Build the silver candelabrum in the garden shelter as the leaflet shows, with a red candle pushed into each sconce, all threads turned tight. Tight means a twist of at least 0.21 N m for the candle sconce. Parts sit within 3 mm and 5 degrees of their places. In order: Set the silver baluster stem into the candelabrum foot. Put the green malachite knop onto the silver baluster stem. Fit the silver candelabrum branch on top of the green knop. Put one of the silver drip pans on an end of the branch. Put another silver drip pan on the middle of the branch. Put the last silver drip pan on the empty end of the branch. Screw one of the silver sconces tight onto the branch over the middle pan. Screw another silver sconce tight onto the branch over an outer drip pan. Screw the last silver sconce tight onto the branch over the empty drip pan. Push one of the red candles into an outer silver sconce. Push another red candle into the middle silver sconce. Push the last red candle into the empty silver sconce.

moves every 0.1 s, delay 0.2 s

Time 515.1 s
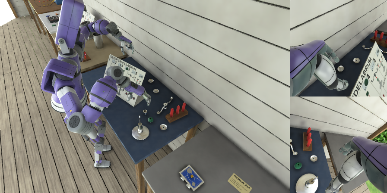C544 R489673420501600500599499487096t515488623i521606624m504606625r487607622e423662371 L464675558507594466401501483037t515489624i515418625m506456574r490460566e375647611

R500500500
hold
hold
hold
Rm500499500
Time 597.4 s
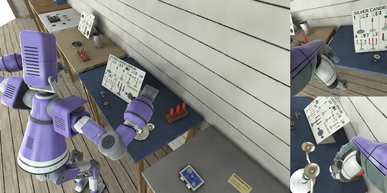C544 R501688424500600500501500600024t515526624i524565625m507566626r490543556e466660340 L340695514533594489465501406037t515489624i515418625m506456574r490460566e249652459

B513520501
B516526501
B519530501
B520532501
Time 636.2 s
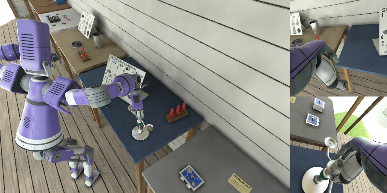C544 R490707422501600500515500401041t515518624i524575625m506575625r490542560e445635390 L318695547533594489465501406037t515489624i515418625m506456574r490460566e227652492

hold
hold
R500489500t500498500i500502500m500502500e495490503
R499478500e490480506
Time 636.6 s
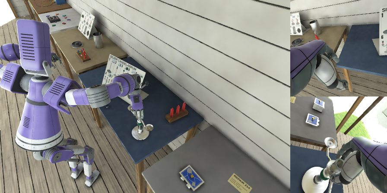C544 R490707422501600500515500401043t515518624i524576625m506576625r490541565e445635390 L318695547533594489465501406037t515489624i515418625m506456574r490460566e227652492

R496470505500496500500e488479504
R492468510500492500500
R487472516500487500500
R482478520500483500500
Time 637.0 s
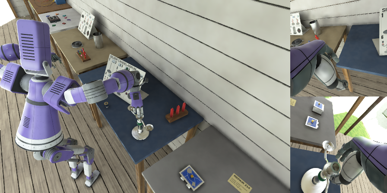C544 R489699423501600500517500401046t515516624i524577625m506577625r490541566e442628391 L318695547533594489465501406037t515489624i515418625m506456574r490460566e227652492

R480483523500481500500
R479486525500481500500
R479488525500482501500
R478490525500482501500
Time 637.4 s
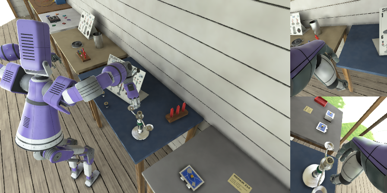C544 R482689431501600500540500408046t515516624i524577625m506578625r490541566e437624390 L318695547533594489465501406037t515489624i515418625m506456574r490460566e227652492

R478492526500482501500
R478493526500481500500
R478494527500481500500
R478495526501482501500
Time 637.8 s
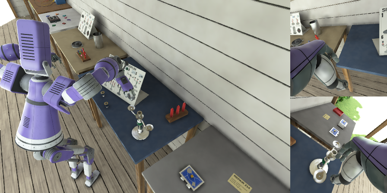C544 R472684443501600500563499423046t515516624i524577625m506578625r490541566e436621391 L318695547533594489465501406037t515489624i515418625m506456574r490460566e228652492

R477496527501481501500
R477497527500481501500
R477497527500481500500
R477498527501482500500
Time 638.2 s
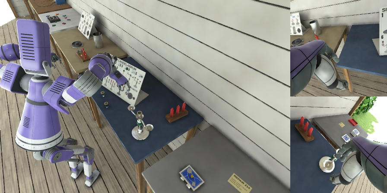C544 R462682454501600500583500444046t515516624i524577625m506578625r490541566e436620395 L318695547533594489465501406037t515489624i515418625m506456574r490460566e228652492

R478499526501482501500e507501513
R478500527500481501500e508501514
R478502527500481501500
R477502527501482501500
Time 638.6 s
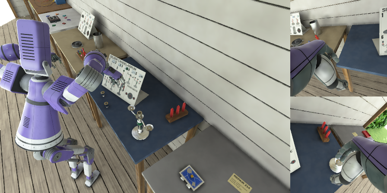C544 R452681466501600500595499469046t515516624i524577625m506578625r490541566e438618400 L317695547533594489465501406037t515489624i515418625m506456574r490460566e228652492

R477503527501482500500
R477504527500481500500e503496519
R478506526500481501500e508502520
R478507527501481501500e512506521
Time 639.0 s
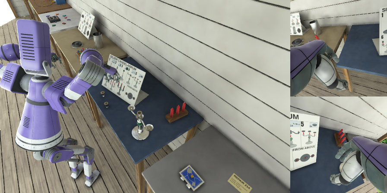C544 R442682477501600500600499496046t515516624i524577625m506578625r490541566e438615408 L318695547533594489465501406037t515489624i515418625m506456574r490460566e228652492

R478508527501481501500e509504522
R479510526501482500500e504501522
R479512525500482500500e507505524
R479514525500481501500e508507525
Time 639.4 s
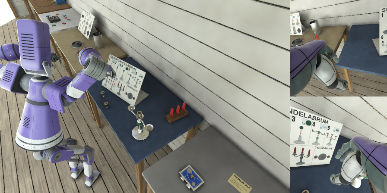C544 R432685489500600500597500525046t515516624i524577625m506578625r490541566e441615418 L318695547533594489465501406037t515489624i515418625m506456574r490460566e228652492

R480516525501481501500e508508524
R481517523501481500500e510512525
R482519522500482500500e509512524
R483522521500481501500e510516524
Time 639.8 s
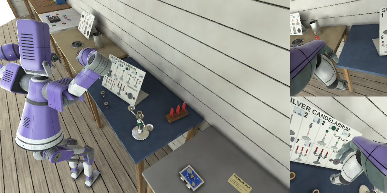C544 R423690500500600500586500551046t515516624i524577625m506578625r490541566e443617429 L318695548533594489465501406037t515489624i515418625m506456574r490460566e227652492

R484525520501481501500e512520523
R486526518501482501500e510519521
R487529516501482500500e507517519
R488531514501481500500e510523517
